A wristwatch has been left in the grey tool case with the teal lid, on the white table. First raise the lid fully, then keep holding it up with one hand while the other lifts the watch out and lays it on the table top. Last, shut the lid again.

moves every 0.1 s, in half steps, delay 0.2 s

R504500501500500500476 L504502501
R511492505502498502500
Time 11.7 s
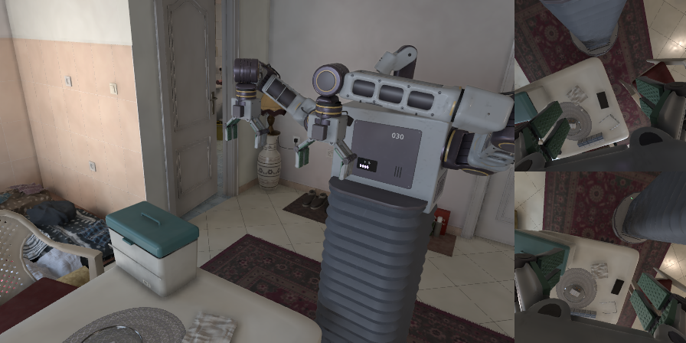C522 R493587534500600501579500439112e507545633 L544584466500600501579500439112e634541422

R521478509505496507500
R533448510504490514500 L504500500
R543414507502482518500e524460495
R551388504494476519500e530460500
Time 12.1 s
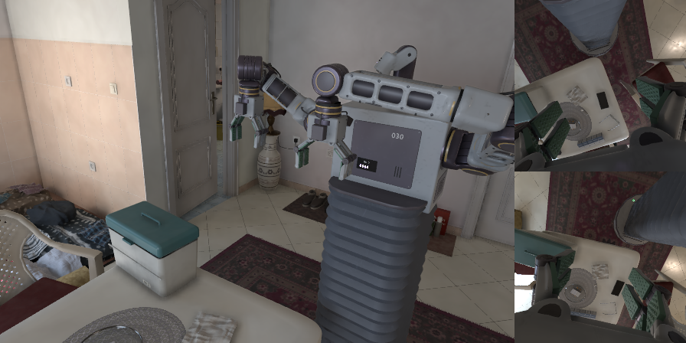C522 R497579536494600503582507444088e509542633 L544584466501600501579500439112e634541422

R554380497482470518500e525480509
R550376498468468518500e514510518
R545374503458466519500e503534524
R540372513448468519500e487558524
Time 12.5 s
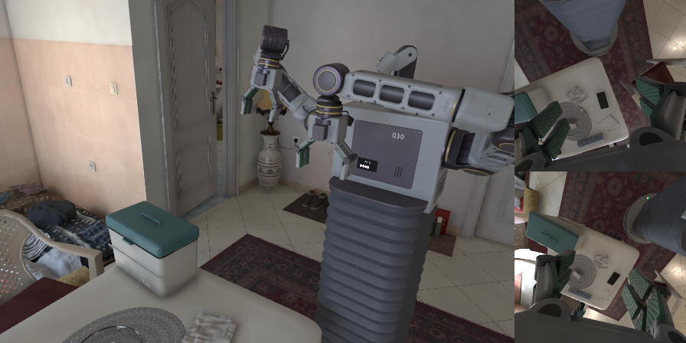C522 R507553535480597484591512460088e514539635 L544584466500600501579500439112e634541422

R537372524441468515500e474570515
R532374534439470514500e462576505
R529378543439474512500e452576490
R523388552438478508500e442578473
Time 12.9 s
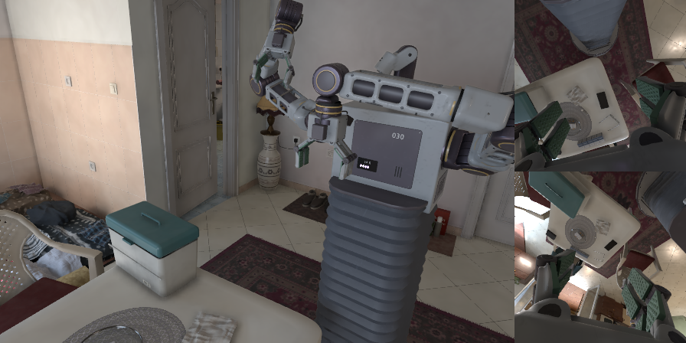C522 R513529540478582447596510475088e509554639 L544584466501600501579500439112e634541422

R515402559440482501500
R508414562445486495500
R497430559450490486500
R489444558455490479500e446548436
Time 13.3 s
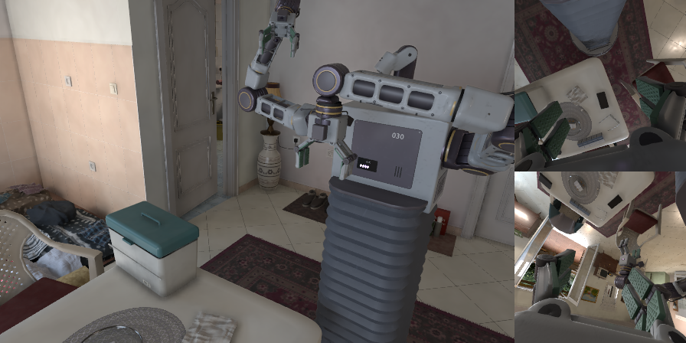C522 R516506553487548413599501486088e496570630 L544584466500600501579500439112e634541422

R479456559458490471500e454548439
R462464567457490459500e462556436 Le496498502
R446478571457488449500e463566426
R433494565463484442500
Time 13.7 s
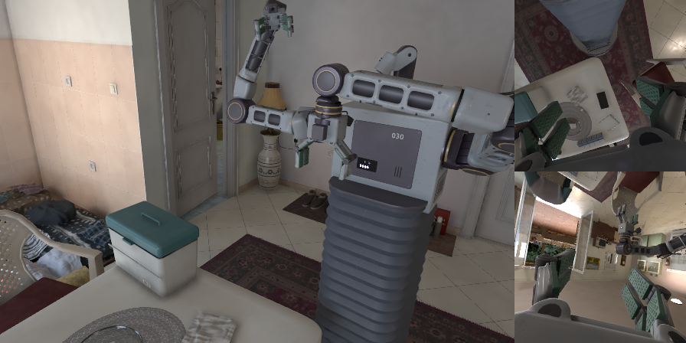C522 R509497567501519402597474496088e485581616 L544584466500600501579500439112e634541422

R428508557469482441500
R424520556470478439500
R421532558470474437500
R413544559470468435500
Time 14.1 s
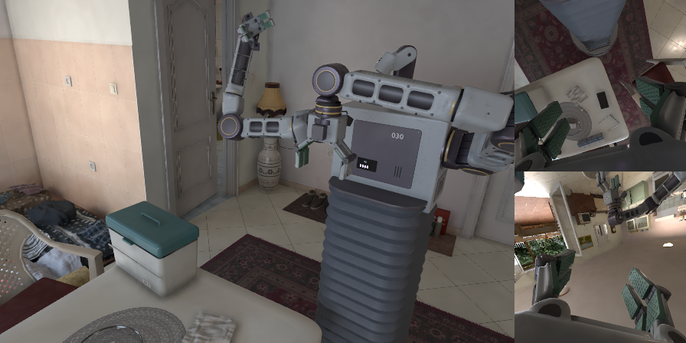C522 R493499580518490402576438520088e480595599 L544584466500600501579500439112e634541422

R409556562468462435500
R409566564464458438500
R413574565459454445500
R417578565456450453500
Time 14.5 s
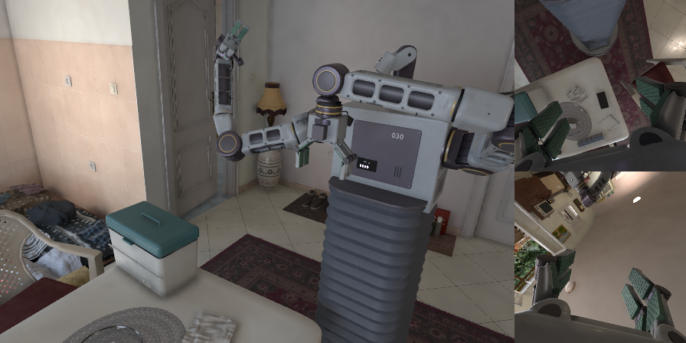C522 R476509591530459414537422550088e480610581 L544584466500600501579500439112e634541422

R423584562451446460500
R427590559445444466500
R429596557442442475500
R430600551437440484500
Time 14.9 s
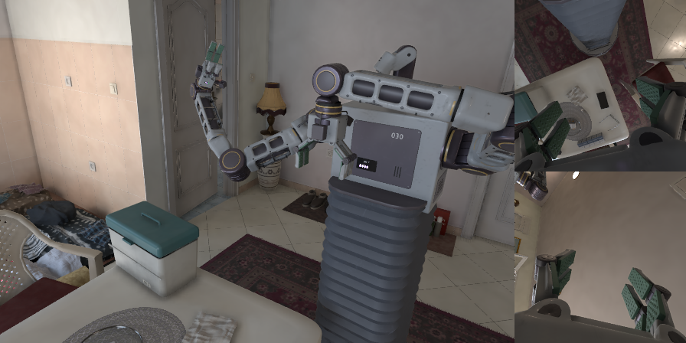C522 R459527605538423448490441580088e486621562 L544584466501600501579500439112e634541422

R431602543432438490500
R433604530429436499500
R435604516428438507500e521450397
R437602500427440515500
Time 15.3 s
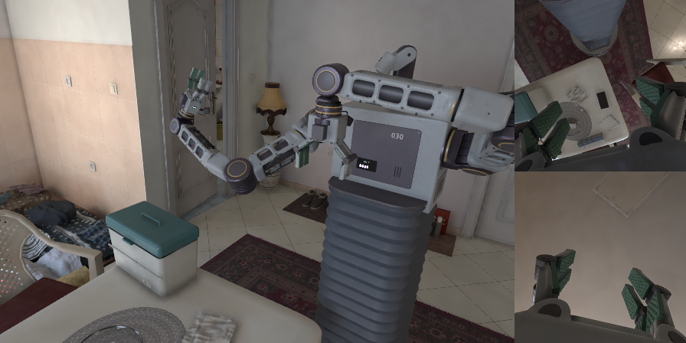C522 R444549614541409507449484584088e492620542 L544584466501600500579500439112e634541422

R438598486426442521500
R440592471427444529500
R442586457428450537500
R446578442427456543500
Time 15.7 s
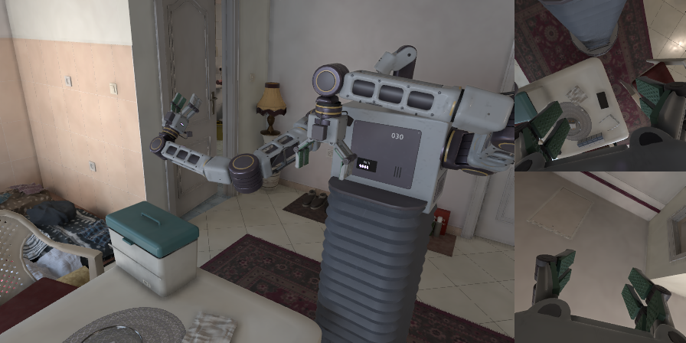C522 R428572611535440572415512551088e496606523 L544584466501600501579500439112e634541422

R449572432427462547500
R454566423428470551500e512390468
R460562418426478554500
R465558412426488554500
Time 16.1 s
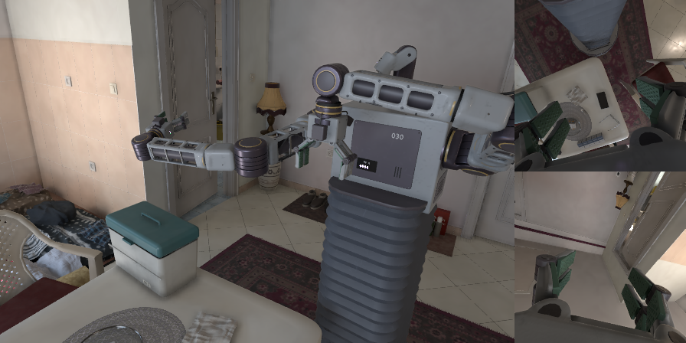C522 R417588595524497597403499524088e500586512 L544584466501600501579500439112e634541422

R470560407426498550500
R474560404425506546500
R476560402425512542500
R477562398424518536500
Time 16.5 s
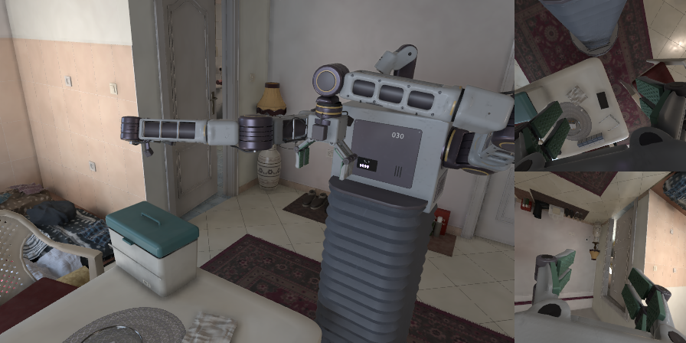C522 R410600575514553583407478530088e502566511 L544584466501600501579500439112e634540422

R477564394423522530500
R472564389425522525500
R464562386424520522500e476458549
R463550400434514518500
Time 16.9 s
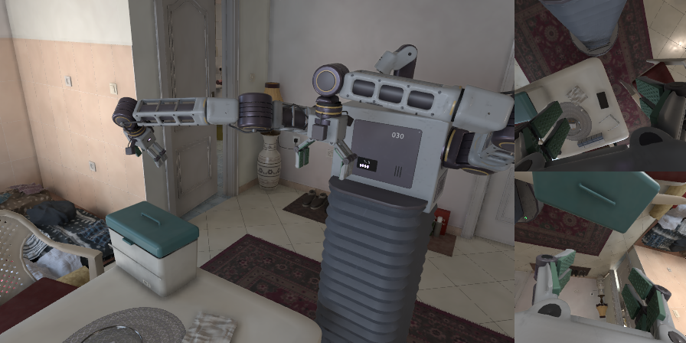C522 R405612555509588548417480552088e500554517 L544584466500600501579500439112e634540422

R467534428450508516500
R478518456469504512500
R494510485
hold
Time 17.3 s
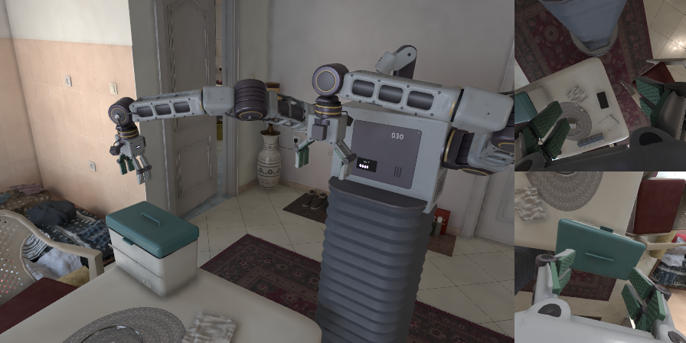C522 R397619537501599512423493563088e498549523 L544584466501600501579500439112e634541422

hold
hold
hold
hold
R506502503
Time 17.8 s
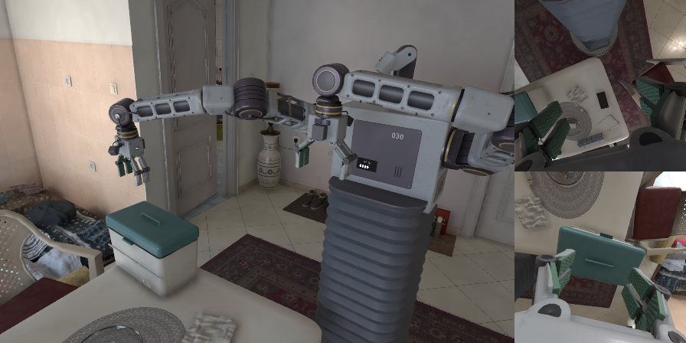C522 R397620537500599511423493563088e497549523 L544584466501600501579500439112e634541422

hold
R506500501
hold
hold
hold
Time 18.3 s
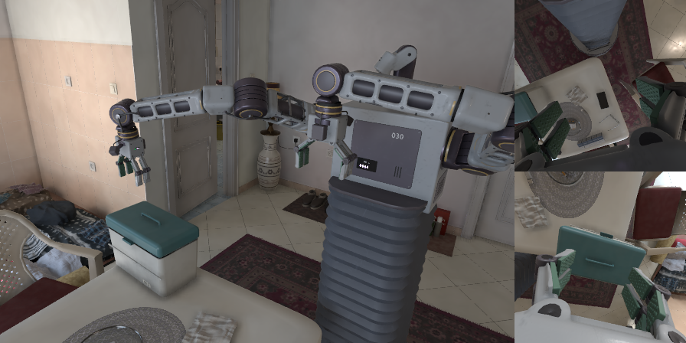C522 R398620538500599511423493563088e498548523 L544584466501600501579500439112e634541422

R504508501e493512507 L504508501e496508502
R504522501e493526507 L504522501e496522502
R504534501e495542505 L504536500e496538500
R502536502e494544503 L502538500e494540501
R504526500e495534505 L502528500e496530502
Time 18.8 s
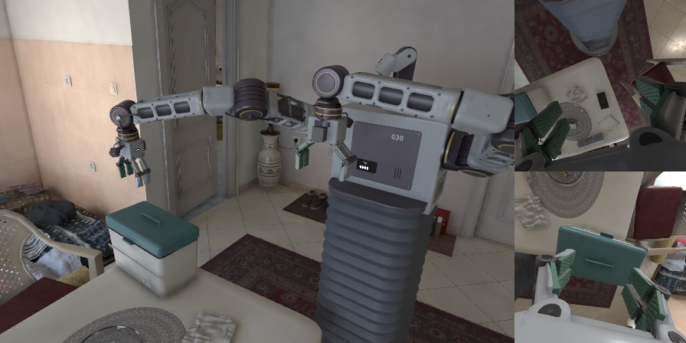C522 R398624538500599511423493563088e498552523 L544587466500600501579500439112e634545422

R504510500e495518505
hold
hold
hold
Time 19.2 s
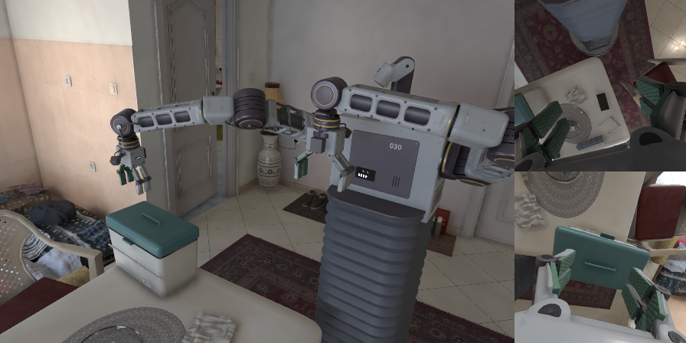C522 R397628538500599511423493563088e498556524 L543591466501600501579500439112e634548422

L504504500
R500506500 L497512504504496501460
R496518497500500502500 L480538521513486506460
R487536490499500504500 L461564539524476511460
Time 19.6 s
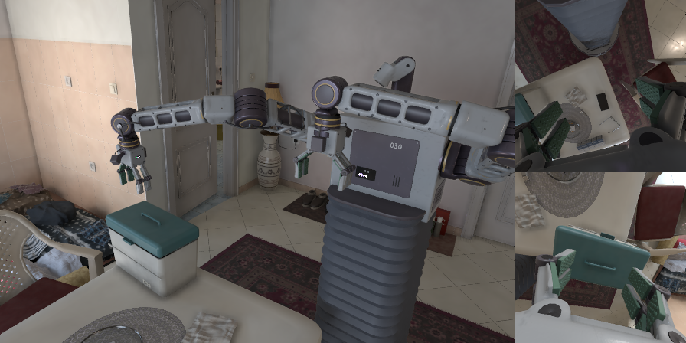C522 R397628538500599511423493563088e497556524 L543592466500600502580501440109e634549422

R476558483499500506500 L444580551534468514460
R467576480501500508500 L430584557542460513460
R463588476501500510500 L423588564548454510460e467572490
R461592475499500510500 L420590572554448509460e467580492
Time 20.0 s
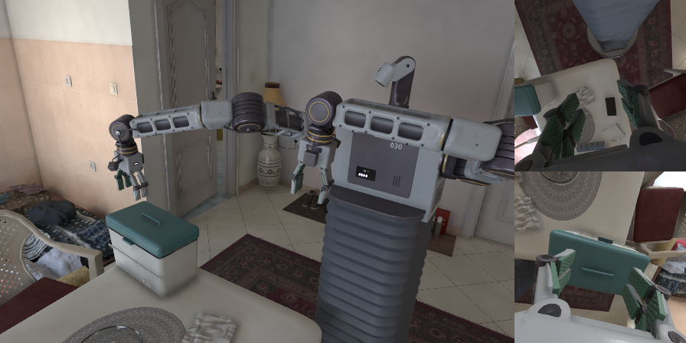C522 R393637535497599511423491563088e494564524 L534605474491598519589516457049e629560419

R463594478499500510500 L421588578559444507500e469590494
R471596481499500510500 L421586580563440502500
R486596488 L421582580568436498500
R498586498 L423580578574434495500
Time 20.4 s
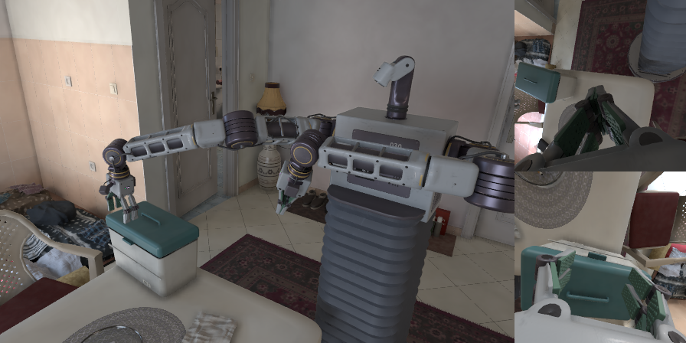C522 R384657530491599512424486563088e488579528 L517623490475584548596528502000e622577418

R504566501 L428576573577432490500
R504542503 L436570566579432488500
R506520501 L445564559581436484500
L454560552581440484500
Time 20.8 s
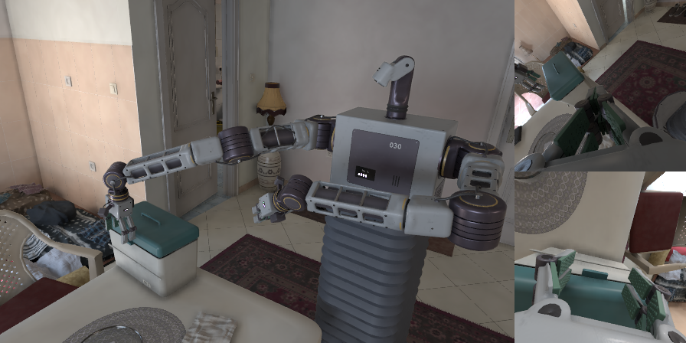C522 R383673529490599512424485563088e486588530 L500639505451555568583506556000e618599421

L463558543580442482500
L474556531578446482500
L483554524573450485500
L490552519567454486500e514596547
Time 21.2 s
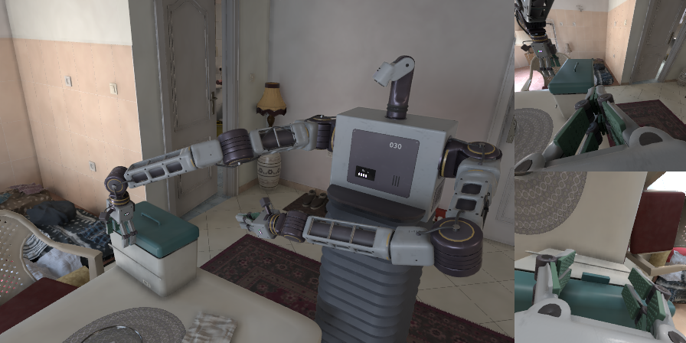C522 R383675530489599511424485563088e486589530 L490651516427524564551457574000e617620428

L498546514561460488500e521594552
L503542512555466489500e529596559
L509538507549470492500e536592562
L511532505542474495500
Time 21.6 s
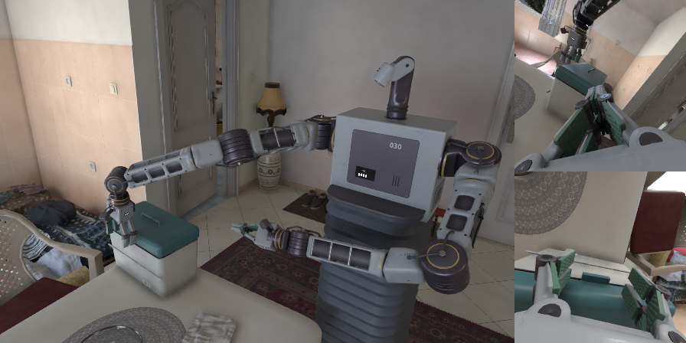C522 R383675530489599511424485563088e486589530 L488661519411506546524421557000e622640439

L508520503526484497500
L504508501
hold
hold
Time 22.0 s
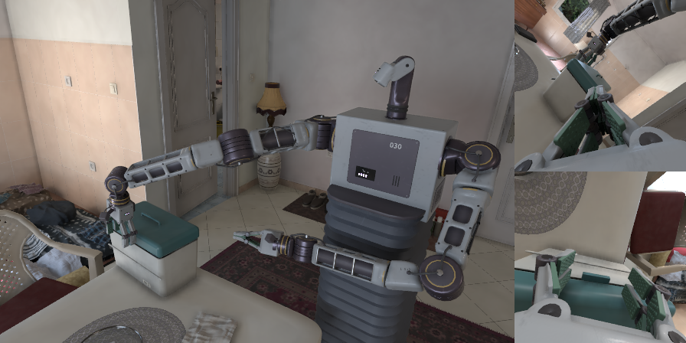C522 R383675530489599511424485563088e486589530 L489667520406500533513409538000e627651447

hold
hold
R504496500 L504500501
R506496499 L506500501
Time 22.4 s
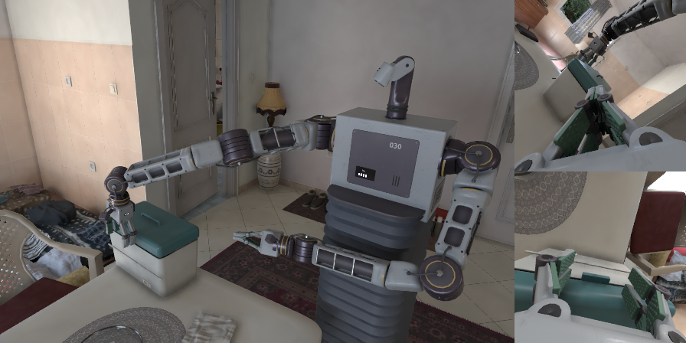C522 R383675530489599511424485563088e486589530 L489667520406500533513409538000e628651447

hold
hold
hold
R504512503 L498500512505502493500
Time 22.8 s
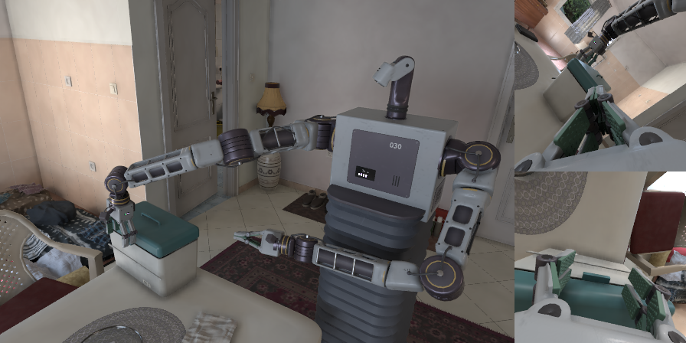C522 R383675529489599511424485563088e487589530 L490667521406500533513409539000e628651446

R507524505 L495496527508504485500
R507530505 L491494537511506476500
R506528503 L491494541515508472500
R506526503 L492494545516510470500
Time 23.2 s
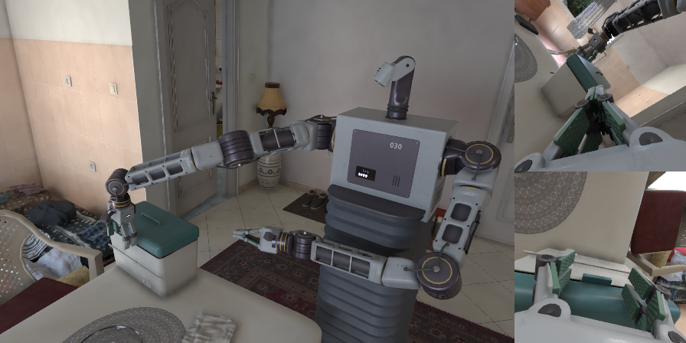C522 R384679530489599511424485563088e486591530 L488666525407507535505406533000e621645444

R506524503 L490494550516510468500
R506522503498500502460 L489492554518512464500
R506518503498500500460 L490492550516510468500
R506508501500500500460 L493494537513506474500
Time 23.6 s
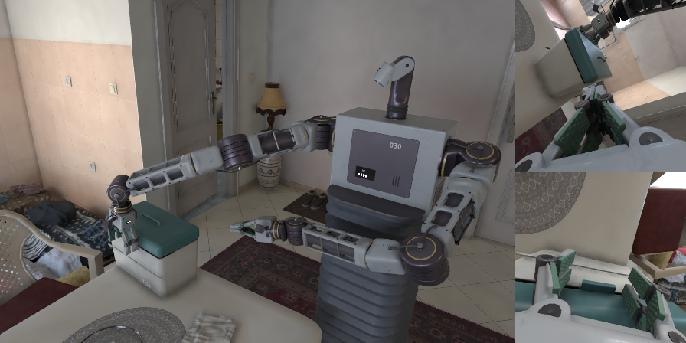C522 R384684530489599511424484563087e486594531 L485664536413523544485404522000e607628442

R504500501500500500460 L499498522508504483500
R510502497500500500460
R512502497498500500490
R512502497498500500490 L504500498
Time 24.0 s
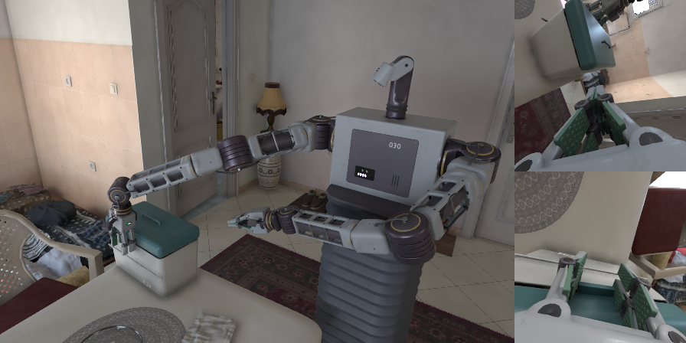C522 R383685531488599511424484563055e486595531 L484663541419531549473405516000e600618443

R517502494500500498490
R527502489
R542502483498498498500
R558502479498498500500
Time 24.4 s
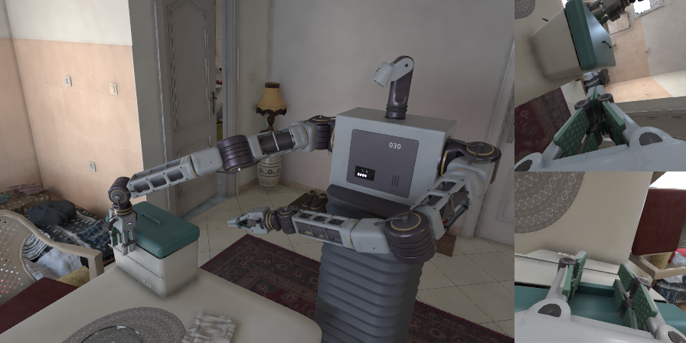C522 R385685530488599511423484561055e487593529 L484663541419532549473405516000e600618443

R564502476498498498500
R564502478500500498500
R560502478500500498500
R560502478500500498500
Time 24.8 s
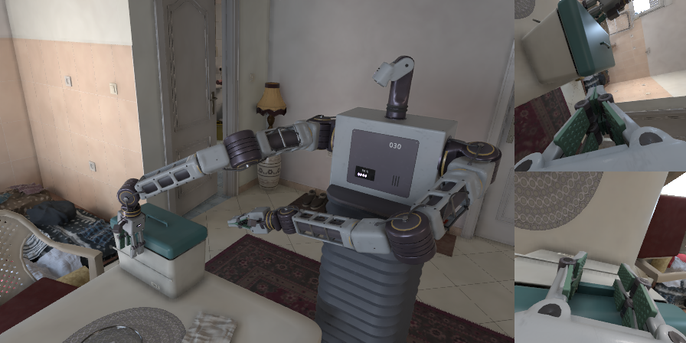C522 R396685526487599510419484557055e494586518 L484663541418531549473405516000e600618443

R560502478500500498500e529476470
R562504478500500498500
R562504478500500498500
R562504478500500498500
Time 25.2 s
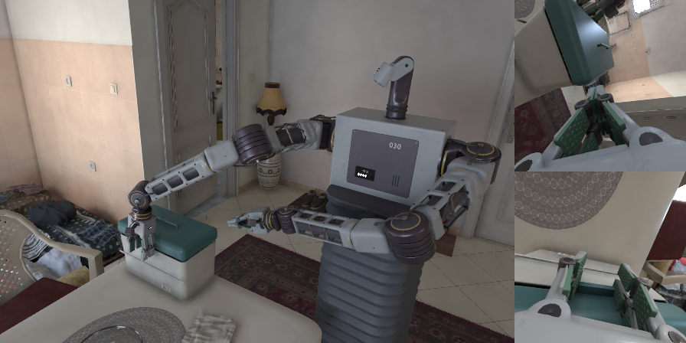C522 R406685522487599510417484553055e502579511 L484663541419531549473405516000e599618443

R562504478500500498500
R562504478500500498500
R554504481500502498500
R545504486500502498500
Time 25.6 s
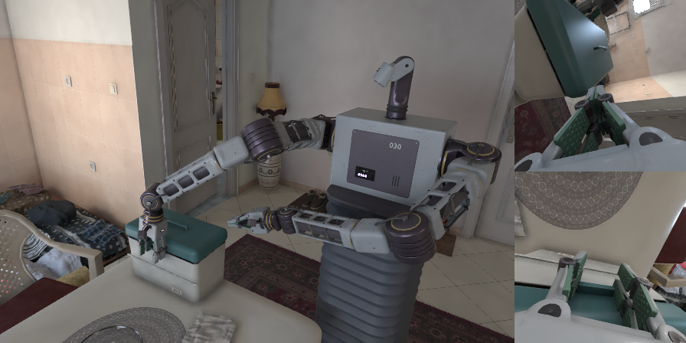C522 R415685518486599509415484550055e509574505 L484663541418531549473405516000e599618443

R531504492
hold
hold
hold
